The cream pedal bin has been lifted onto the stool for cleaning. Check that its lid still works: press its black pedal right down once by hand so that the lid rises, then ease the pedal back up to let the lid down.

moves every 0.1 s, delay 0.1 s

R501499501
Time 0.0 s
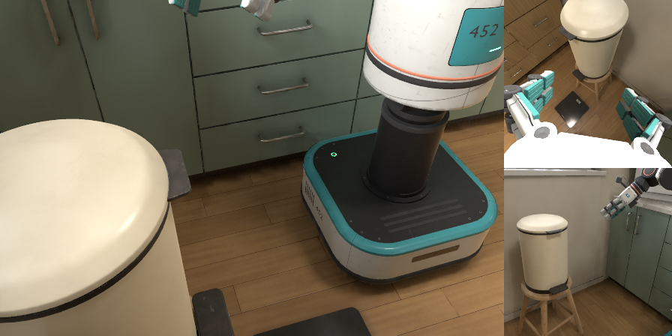C544 R488563396473573438423522560120e556425458

R501501501
R500508501e499510499
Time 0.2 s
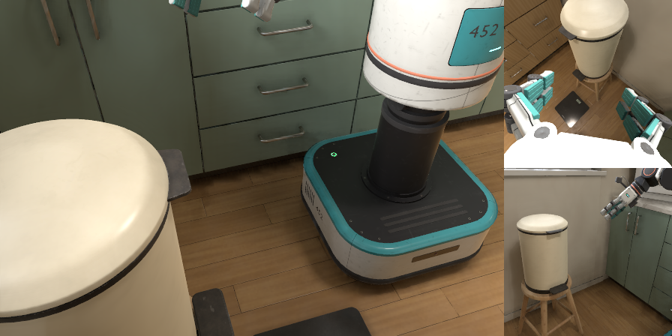C544 R488563397473573438423522560120e556425458

R500516501e501519500
R501520501e501522501
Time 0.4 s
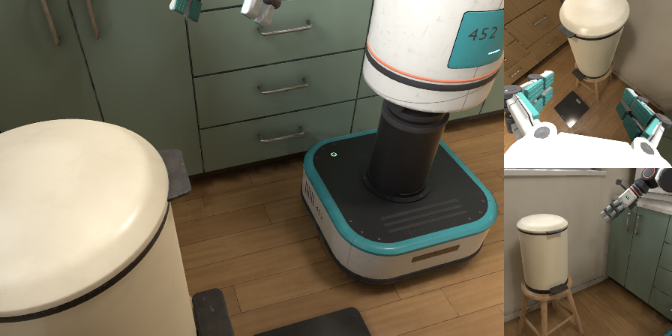C544 R488566397473573438423522560120e556427458

R501518500e501520500
R500512500e501514500
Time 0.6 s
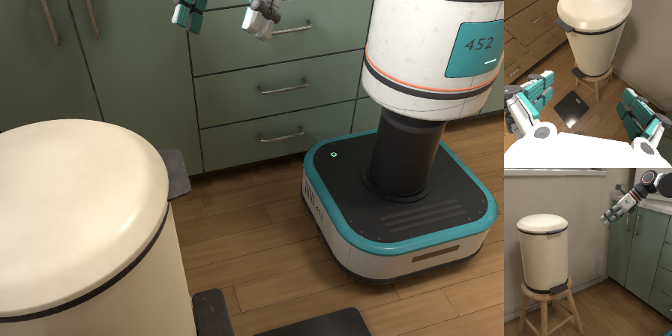C544 R488571397473573438423522560120e556432458

R501504501e501506500
hold
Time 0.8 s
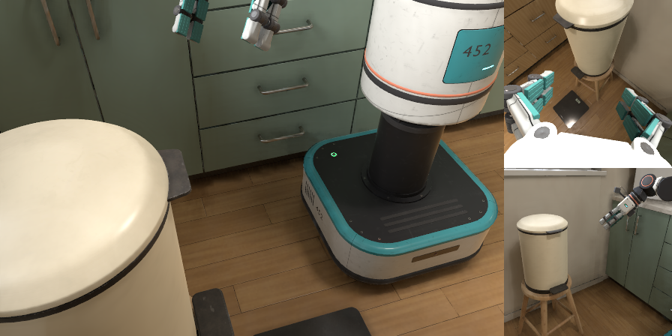C544 R488573396473573438423522560120e556435458

hold
hold
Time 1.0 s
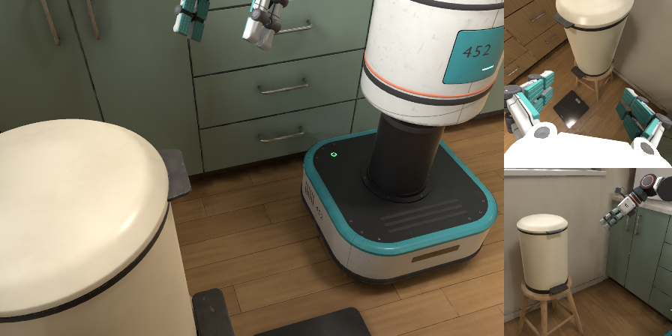C544 R489573396473573438423522560120e557435458

hold
R495511487502494503460
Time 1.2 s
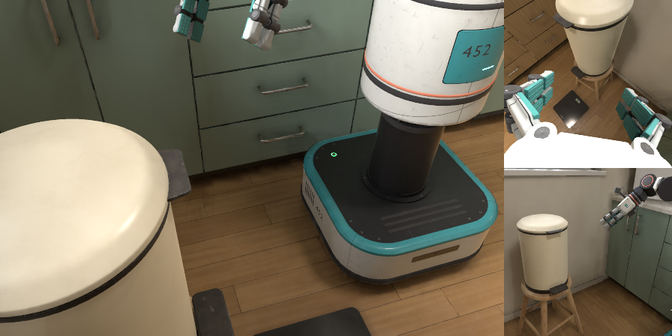C544 R488573396473573438423522560120e556436458

R490522474504488506460
R491526469505486507460
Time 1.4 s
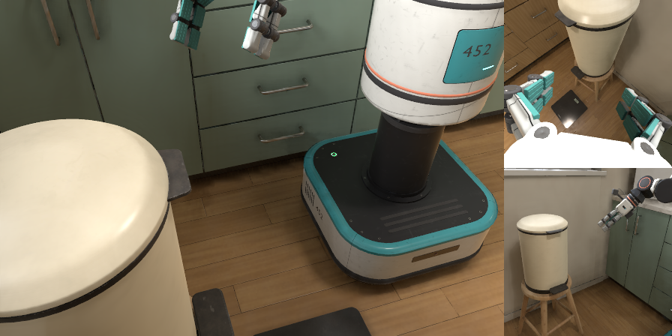C544 R487577392474574438419519555120e554437456

R497524470505485507460
R501523470505485507460
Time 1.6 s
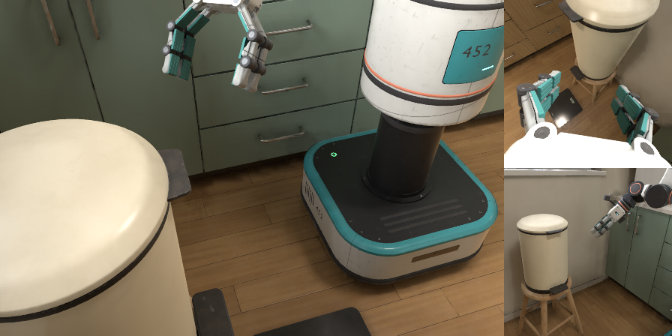C544 R485583385477575438412512546092e548442451

R503523471504485507460
R505524471504485507460
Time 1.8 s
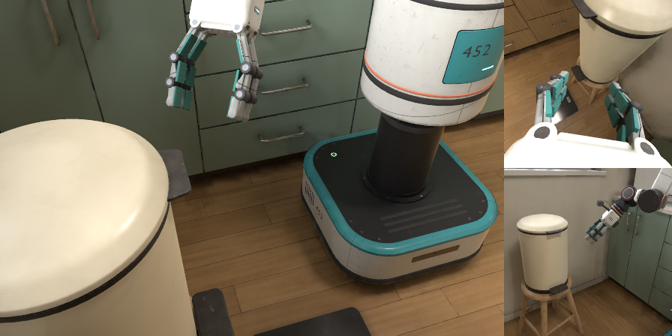C544 R485589378480576438407505536073e544447446

R506526471504486507460
R507527472504486507461
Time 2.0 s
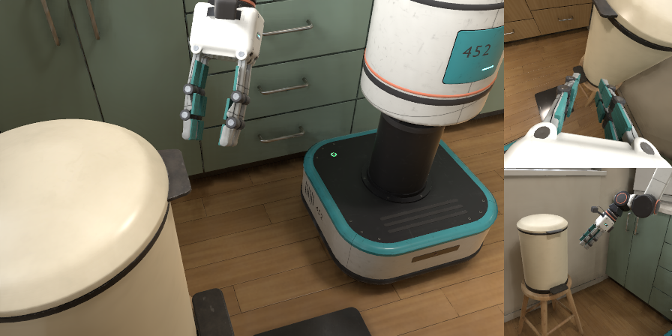C544 R486595372483577438403499525033e541452440

R506529472504485507500
R505532472504485507500
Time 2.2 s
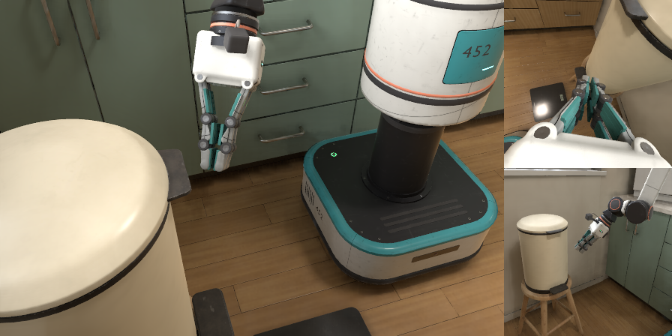C544 R488601365486578439401493514000e539458434

R503535472503486507500
R502537474503487507500
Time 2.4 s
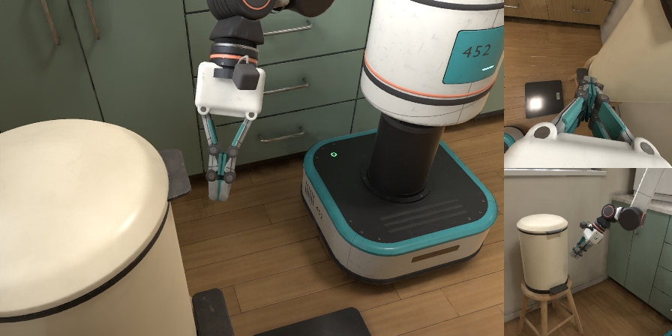C544 R489609358488579440401487503000e537464429

R500538477503488507500
R498536482503490505500
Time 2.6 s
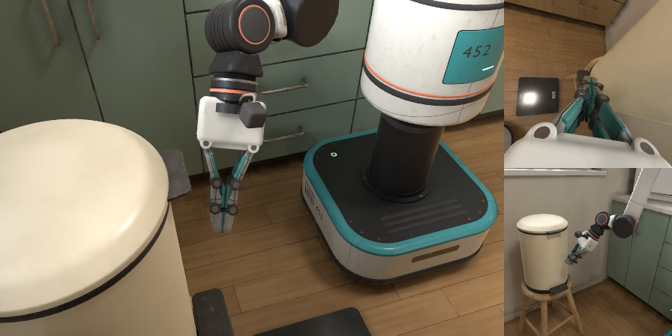C544 R489618352489580441402481493000e534472423

R498529487502492504500
R499515494
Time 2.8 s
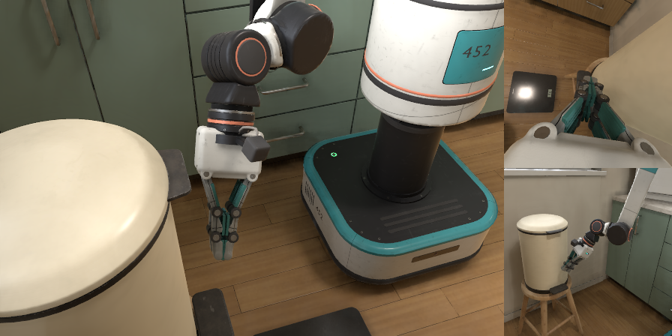C544 R488626348491581442404478485000e532480419

hold
R500498502
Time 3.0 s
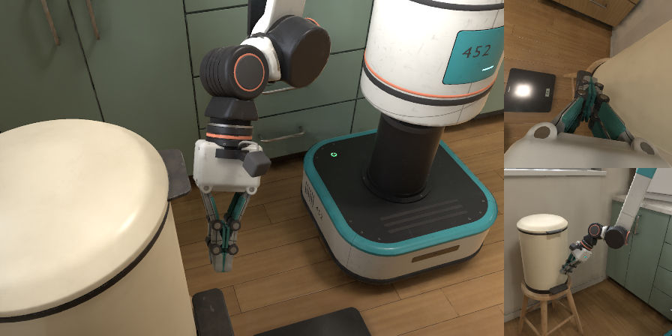C544 R488629347491581442404477483000e531485417

hold
hold
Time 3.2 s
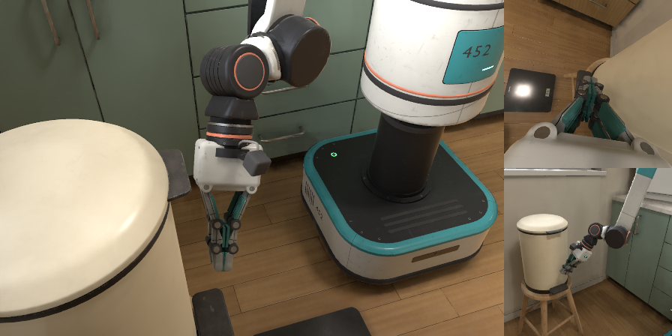C544 R488629348491581442404477483000e531485417

hold
R501497501
R501496501
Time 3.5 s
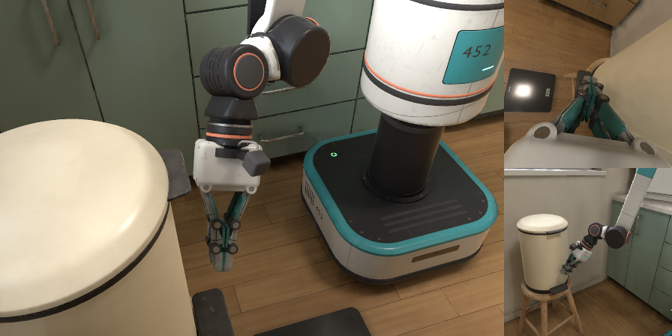C544 R488629348491581442404477483000e531485417

hold
R500498501
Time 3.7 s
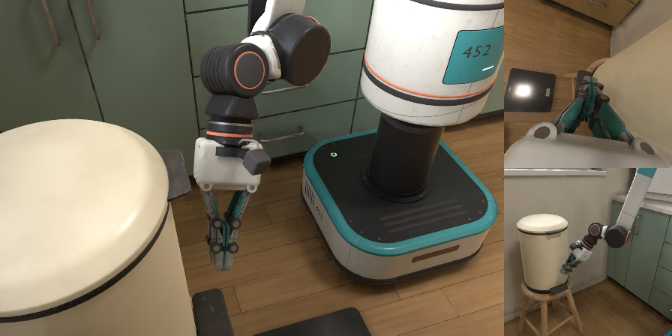C544 R488629348491581442404477483000e531484417

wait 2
R497512497501497502500
R495526493502495503500
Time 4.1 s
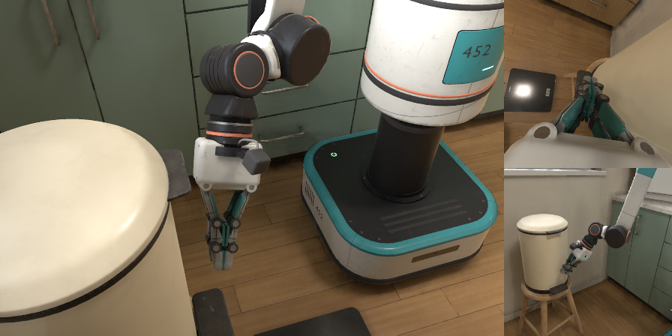C544 R488629348491581442404477483000e531484417

R494531491502495503500
R495529493501495504500
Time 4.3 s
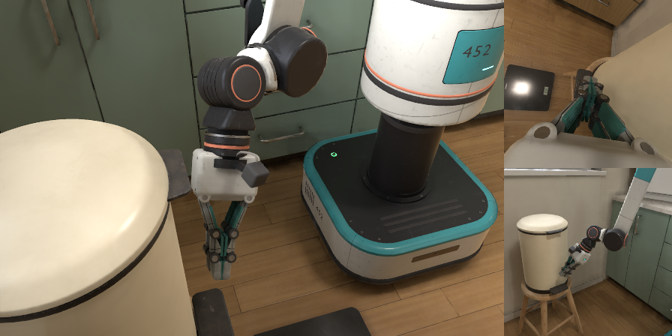C544 R487635346491581443405475479000e530490415

R497524496501496503500
R498519498501497502500
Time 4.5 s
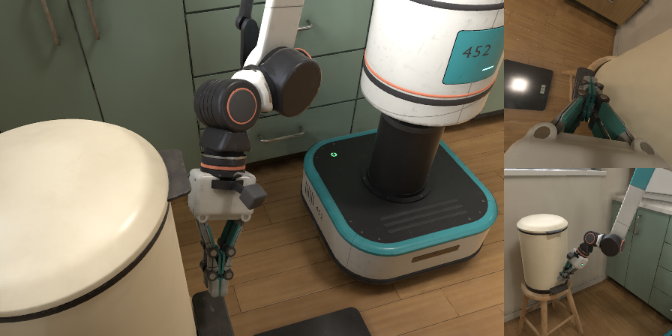C544 R486642344491582443407473475000e529497413

R499515499
R500512500500499501500
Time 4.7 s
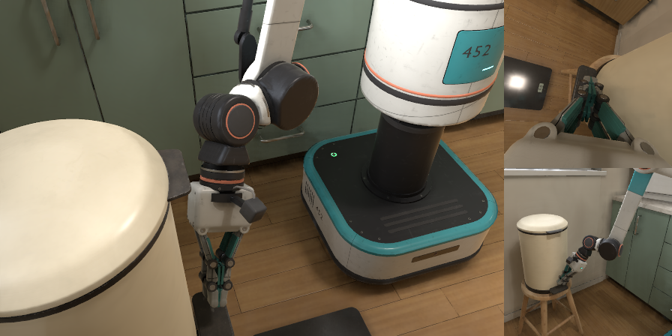C544 R485647343491582443408472473000e528501412

R501509500
R501508500
